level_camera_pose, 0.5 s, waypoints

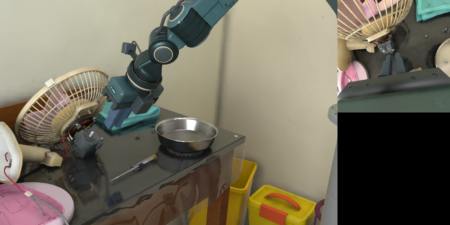R -102 330 817, -45 82 34, 70 9 71, 11. Camera 426, 1 35 94, 100 -4 0
R475582454455582534570509571011

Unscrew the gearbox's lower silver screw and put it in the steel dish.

R469593458454582534570510571011
